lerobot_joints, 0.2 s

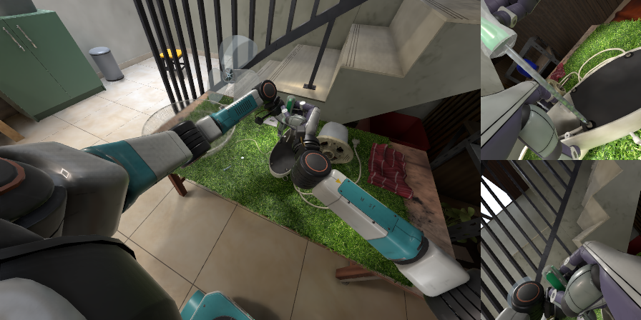R joints 62 18 -75 102 -41 -49 162, 619 155 274, 46 89 -5, 87 -43 25, 15, tips 15 31 121, 21 61 123, 4 60 123, -13 59 119, -27 59 108. L joints 62 24 -33 61 82 -72 -75, 697 130 94, 20 -15 -97, -13 97 -18, 71, tips 15 -6 123, 21 -96 121, 4 -88 124, -13 -86 120, -28 -88 105. Torso joints 185. Camera 174 42 544, 53 35 -77, 55 -84 0
{"right_j1.pos": 61.5, "right_j2.pos": 18.0, "right_j3.pos": -74.8, "right_j4.pos": 102.5, "right_j5.pos": -40.6, "right_j6.pos": -49.1, "right_j7.pos": 161.8, "right_grip.pos": 16, "right_thumb_x.pos": 15.3, "right_thumb_y.pos": 30.9, "right_thumb_z.pos": 121.3, "right_index_x.pos": 21.1, "right_index_y.pos": 61.2, "right_index_z.pos": 122.5, "right_middle_x.pos": 4.1, "right_middle_y.pos": 60.2, "right_middle_z.pos": 122.8, "right_ring_x.pos": -12.5, "right_ring_y.pos": 59.4, "right_ring_z.pos": 119.2, "right_little_x.pos": -27.4, "right_little_y.pos": 58.6, "right_little_z.pos": 107.6, "left_j1.pos": 62.1, "left_j2.pos": 24.1, "left_j3.pos": -33.0, "left_j4.pos": 61.0, "left_j5.pos": 81.5, "left_j6.pos": -71.5, "left_j7.pos": -75.3, "left_grip.pos": 76, "left_thumb_x.pos": 14.7, "left_thumb_y.pos": -6.2, "left_thumb_z.pos": 122.7, "left_index_x.pos": 21.3, "left_index_y.pos": -96.0, "left_index_z.pos": 121.3, "left_middle_x.pos": 3.8, "left_middle_y.pos": -88.3, "left_middle_z.pos": 123.6, "left_ring_x.pos": -12.6, "left_ring_y.pos": -86.3, "left_ring_z.pos": 119.6, "left_little_x.pos": -27.6, "left_little_y.pos": -88.0, "left_little_z.pos": 104.6, "t1.pos": 185.2}

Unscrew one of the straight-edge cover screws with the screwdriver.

{"right_j1.pos": 57.2, "right_j2.pos": 10.3, "right_j3.pos": -73.6, "right_j4.pos": 100.5, "right_j5.pos": -47.0, "right_j6.pos": -65.5, "right_j7.pos": 159.2, "right_grip.pos": 0, "right_thumb_x.pos": 14.4, "right_thumb_y.pos": 57.7, "right_thumb_z.pos": 108.5, "right_index_x.pos": 20.8, "right_index_y.pos": 45.1, "right_index_z.pos": 117.5, "right_middle_x.pos": 4.3, "right_middle_y.pos": 58.6, "right_middle_z.pos": 122.4, "right_ring_x.pos": -12.1, "right_ring_y.pos": 55.9, "right_ring_z.pos": 118.0, "right_little_x.pos": -27.4, "right_little_y.pos": 58.6, "right_little_z.pos": 107.6, "left_j1.pos": 62.2, "left_j2.pos": 23.9, "left_j3.pos": -33.0, "left_j4.pos": 60.6, "left_j5.pos": 81.5, "left_j6.pos": -71.6, "left_j7.pos": -75.5, "left_grip.pos": 60, "left_thumb_x.pos": 15.9, "left_thumb_y.pos": -21.0, "left_thumb_z.pos": 122.0, "left_index_x.pos": 21.5, "left_index_y.pos": -90.5, "left_index_z.pos": 123.3, "left_middle_x.pos": 3.8, "left_middle_y.pos": -81.3, "left_middle_z.pos": 122.9, "left_ring_x.pos": -12.6, "left_ring_y.pos": -85.2, "left_ring_z.pos": 119.6, "left_little_x.pos": -27.6, "left_little_y.pos": -88.1, "left_little_z.pos": 104.9, "t1.pos": 184.9}
